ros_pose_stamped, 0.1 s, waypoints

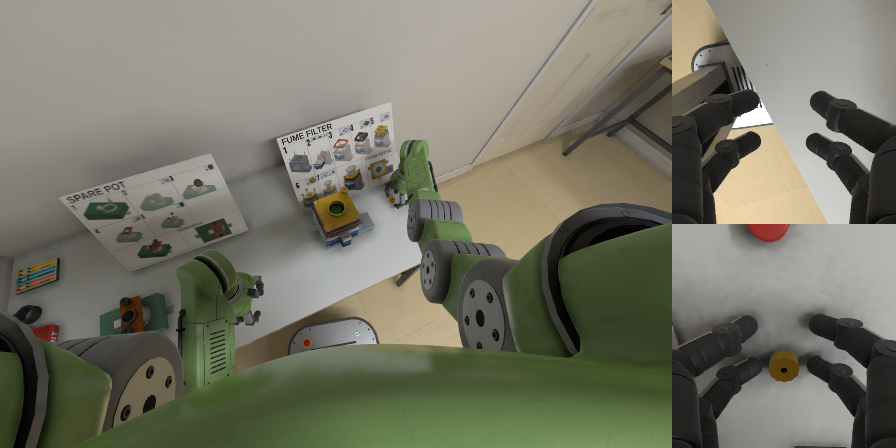R 581 -335 15, 0 0 -100, -95 -32 0, 37, tips 18 -26 147, 18 26 146, -18 26 147, -18 -26 147. L 237 188 181, 0 0 -100, 98 -18 0, 37, tips 19 26 146, 18 -26 147, -18 -26 147, -18 26 147. Base. Camera 95 -11 853, 44 -7 -89, -17 -99 0
right_pose: {position: {x: 0.5813, y: -0.3350, z: 0.0151}, orientation: {x: -0.811, y: 0.585, z: 0.000, w: 0.001}}
right_gripper: {position: 0.0367}
right_thumb: {thumb_x: 0.0184, thumb_y: -0.0265, thumb_z: 0.1468}
right_index: {index_x: 0.0184, index_y: 0.0262, index_z: 0.1464}
right_middle: {middle_x: -0.0184, middle_y: 0.0261, middle_z: 0.1468}
right_ring: {ring_x: -0.0184, ring_y: -0.0262, ring_z: 0.1467}
left_pose: {position: {x: 0.2367, y: 0.1877, z: 0.1808}, orientation: {x: -0.769, y: -0.639, z: 0.001, w: 0.002}}
left_gripper: {position: 0.0367}
left_thumb: {thumb_x: 0.0187, thumb_y: 0.0263, thumb_z: 0.1464}
left_index: {index_x: 0.0184, index_y: -0.0264, index_z: 0.1466}
left_middle: {middle_x: -0.0184, middle_y: -0.0264, middle_z: 0.1467}
left_ring: {ring_x: -0.0184, ring_y: 0.0264, ring_z: 0.1466}
base: {forward: 0.0000, left: 0.0000, turn_left: 0.000}

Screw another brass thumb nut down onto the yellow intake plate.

right_pose: {position: {x: 0.5813, y: -0.3347, z: 0.0155}, orientation: {x: -0.811, y: 0.586, z: -0.001, w: 0.002}}
right_gripper: {position: 0.0263}
right_thumb: {thumb_x: 0.0184, thumb_y: -0.0215, thumb_z: 0.1468}
right_index: {index_x: 0.0184, index_y: 0.0187, index_z: 0.1464}
right_middle: {middle_x: -0.0184, middle_y: 0.0211, middle_z: 0.1468}
right_ring: {ring_x: -0.0184, ring_y: -0.0212, ring_z: 0.1467}
left_pose: {position: {x: 0.2366, y: 0.1877, z: 0.1809}, orientation: {x: -0.766, y: -0.643, z: 0.001, w: 0.002}}
left_gripper: {position: 0.0377}
left_thumb: {thumb_x: 0.0187, thumb_y: 0.0270, thumb_z: 0.1463}
left_index: {index_x: 0.0184, index_y: -0.0268, index_z: 0.1468}
left_middle: {middle_x: -0.0184, middle_y: -0.0261, middle_z: 0.1463}
left_ring: {ring_x: -0.0184, ring_y: 0.0261, ring_z: 0.1461}
base: {forward: 0.0000, left: -0.0002, turn_left: 0.000}
